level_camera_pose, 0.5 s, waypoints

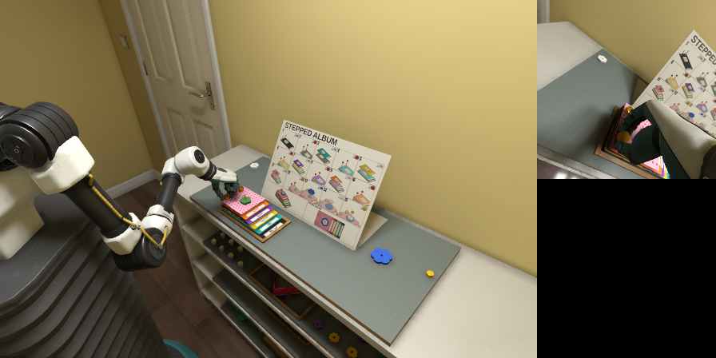R -204 673 923, -1 100 0, 77 0 63, 13, tips 16 31 124, 24 59 125, 6 60 126, -10 41 57, -22 41 51. Base. Camera 1558, -5 56 83, 100 8 0
R449668481499600500577500563013t500500500i500500500m500500500r500500500l500500500 B500500500

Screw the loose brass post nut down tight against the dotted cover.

R449668481500600500594501465000t500514495i499492498m499488495r499501499l500500499
